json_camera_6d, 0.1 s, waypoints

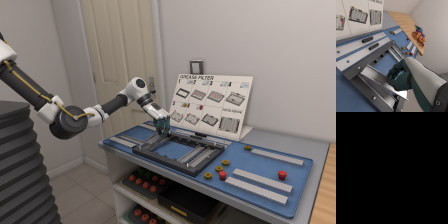R -26 91 923, 4 96 27, 89 9 -46, 0, tips 15 40 124, 24 53 125, 6 53 125, -10 42 56, -22 42 51. Base. Camera 1284, -7 -95 -30
{"arm": {"position": [-0.026, 0.091, 0.923], "rotation": [0.464, -0.253, 0.849, 0.885, 0.090, -0.457], "gripper": 0.000, "thumb": [0.015, 0.040, 0.124], "index": [0.024, 0.053, 0.125], "middle": [0.006, 0.053, 0.125], "ring": [-0.010, 0.042, 0.056], "little": [-0.022, 0.042, 0.051]}, "base": [0.000, 0.000, 0.000]}

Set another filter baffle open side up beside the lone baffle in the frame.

{"arm": {"position": [-0.010, 0.100, 0.905], "rotation": [0.617, -0.222, 0.754, 0.786, 0.130, -0.605], "gripper": 0.000, "thumb": [0.017, 0.053, 0.119], "index": [0.022, 0.048, 0.123], "middle": [0.005, 0.048, 0.122], "ring": [-0.010, 0.041, 0.057], "little": [-0.021, 0.040, 0.053]}, "base": [0.000, 0.000, -0.001]}
